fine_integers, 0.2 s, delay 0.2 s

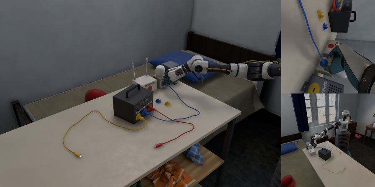R 525 -730 53, 32 -65 -69, 90 44 0, 13, tips 15 27 124, 15 67 125, 6 43 73, -10 40 66, -22 39 58. Base. Camera 960 557 767, -18 -84 -51, -98 21 -1
52452,-73005,5261,12598,20370,-5486,1255,1477,2724,12425,1487,6659,12523,634,4299,7323,-954,4025,6567,-2162,3940,5824,0,0,0

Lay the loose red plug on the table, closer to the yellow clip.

51611,-71400,7701,12592,20369,-5494,1216,1477,2656,12422,1476,6577,12509,573,4306,7320,-960,4084,6517,-2068,3933,5894,13,-19,-1
